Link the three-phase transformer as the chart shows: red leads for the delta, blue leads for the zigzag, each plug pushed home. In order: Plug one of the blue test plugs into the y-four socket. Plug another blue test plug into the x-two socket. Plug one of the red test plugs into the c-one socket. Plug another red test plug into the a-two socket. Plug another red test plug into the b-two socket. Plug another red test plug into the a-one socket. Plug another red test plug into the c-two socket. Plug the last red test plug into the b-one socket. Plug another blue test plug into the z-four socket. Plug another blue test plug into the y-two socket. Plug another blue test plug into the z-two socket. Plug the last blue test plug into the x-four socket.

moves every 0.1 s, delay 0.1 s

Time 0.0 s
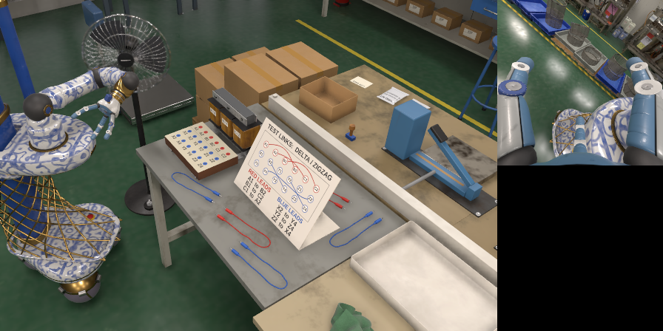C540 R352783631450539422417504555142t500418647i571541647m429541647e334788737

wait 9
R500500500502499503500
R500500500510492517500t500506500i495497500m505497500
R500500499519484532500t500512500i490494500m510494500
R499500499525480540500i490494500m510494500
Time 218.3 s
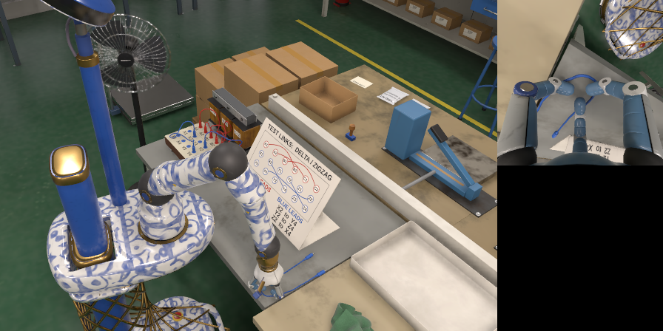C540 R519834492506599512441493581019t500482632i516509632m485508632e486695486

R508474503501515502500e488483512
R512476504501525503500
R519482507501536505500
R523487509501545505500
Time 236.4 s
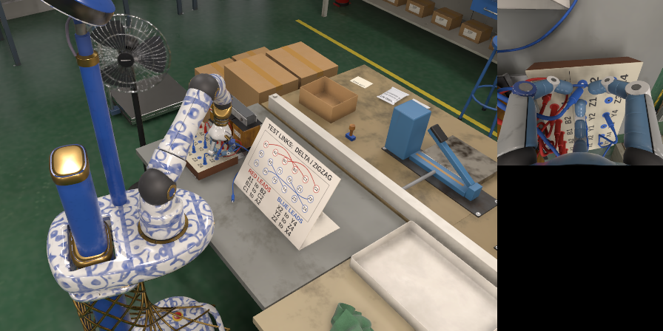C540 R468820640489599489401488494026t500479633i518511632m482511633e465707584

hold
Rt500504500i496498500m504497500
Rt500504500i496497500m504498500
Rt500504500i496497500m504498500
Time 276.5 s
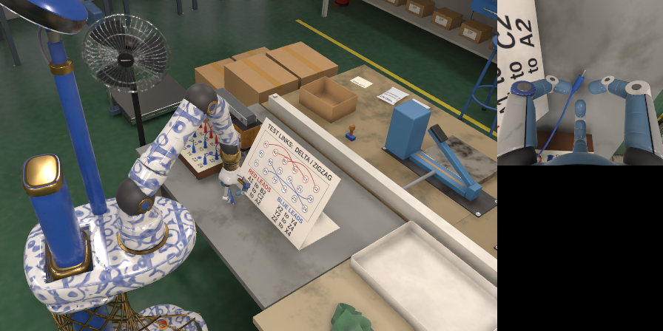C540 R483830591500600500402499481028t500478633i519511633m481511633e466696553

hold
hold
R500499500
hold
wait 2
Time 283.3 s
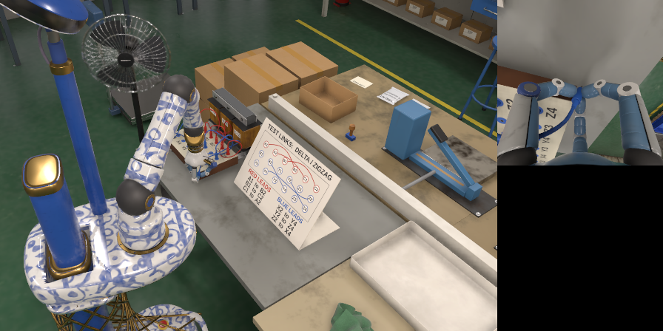C540 R449829616500600500407500462008t500486631i509505630m489506631e448699569

R500470497
R500463497t500503499i500499500m502499500
R499457499i499498499m502498499
R499456502500501500500m503498499
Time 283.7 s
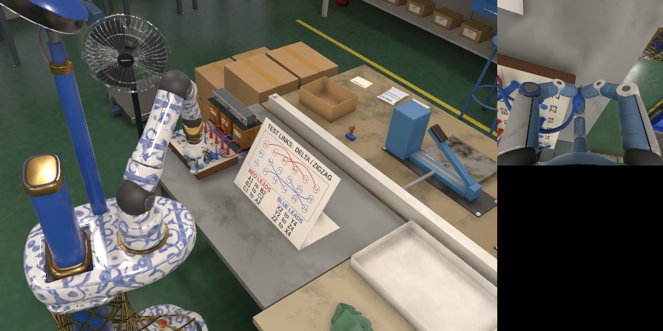C540 R449816614501600501407501462008t500487631i509505630m488506632e447692563

R496461512500503500500t500504498i497497498m504497497
R492468522500505500500e488494498
R486476536501507500500i497497497
R483484546502509499500m504497497
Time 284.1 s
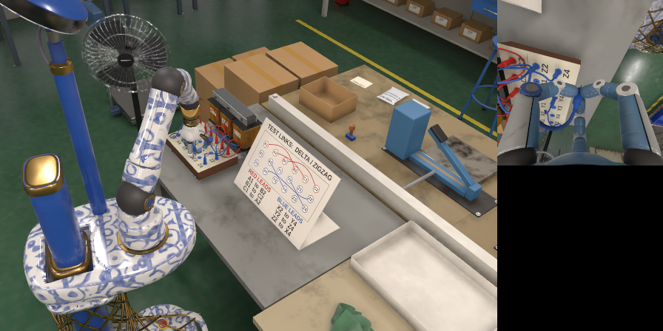C540 R447800621501600501406501467008t500487631i509504630m488506632e443685557

R480490554503511499500t500503498i497497497
R479494557504512499500
R479496558505512499500
R479498558505512499500
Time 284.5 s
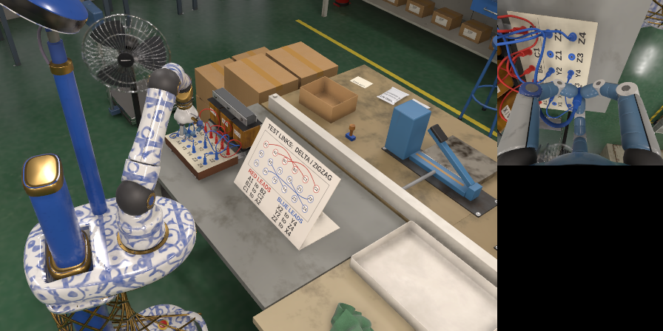C540 R439796643503600504402503482008t500487631i509504630m488506632e438692567

R480502555505512499500
R482507547504510499500i496499499m506497497
R486513535503507499500
R491520524503505499500
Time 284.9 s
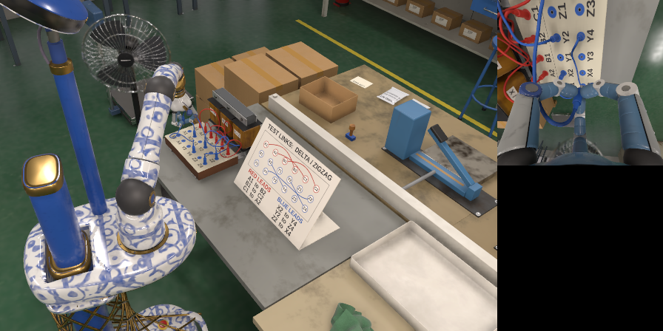C540 R431798664505600508400505498008t500487631i509504630m488506632e432707581

R496527513
R499530505
R500529501t500504499i497499498m505497497
R500524500t500503499i498499499m504498497
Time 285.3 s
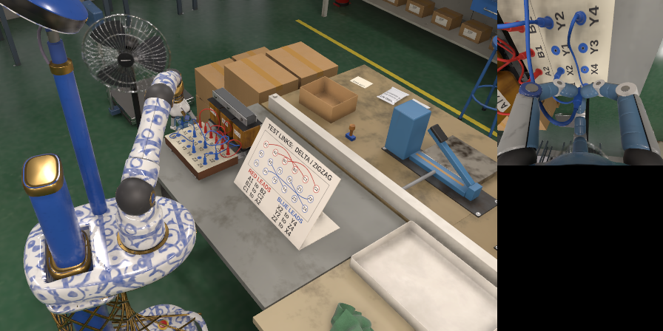C540 R430809669506599509400506502007t500487631i509505631m489506632e429717586

R500518500
R500511500
R500505499
hold
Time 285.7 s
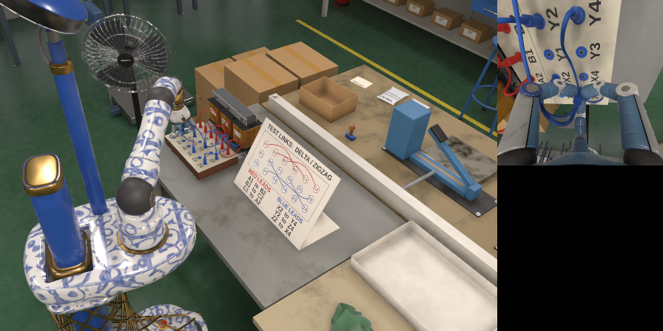C540 R430816669506599510400506502008t500488632i509505631m489507632e429721588

hold
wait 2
R501503499499500500500
R501506498497500500500
R501509497496500500500
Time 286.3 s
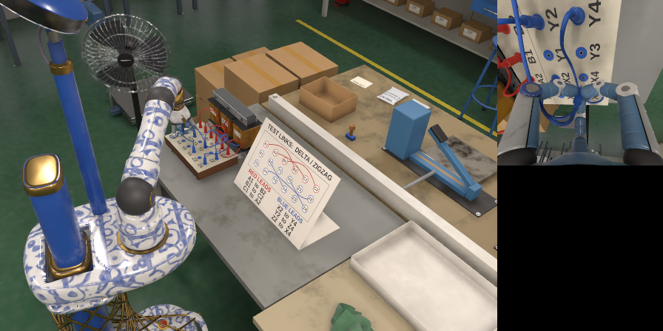C540 R430816669506599510400506502008t500488632i509505631m489507632e430721588

R500510497496500500500
R500509498497500501500
R500508499497500502500
R500505499497500504500
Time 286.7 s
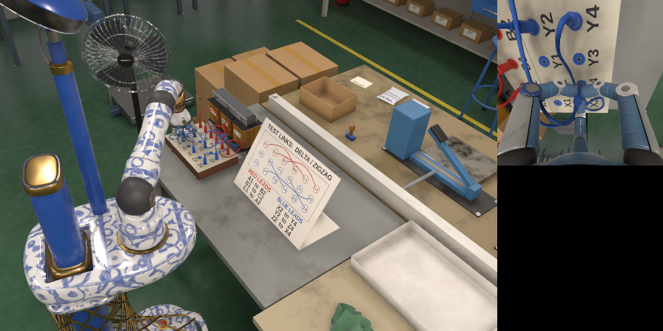C540 R430820668505600504400505501008t500488632i509505631m489507632e429726590

R499503499497500505500
Rt500503498i497499498m505497497
R500501500499500501500t500504498i496498498
Rm506496496
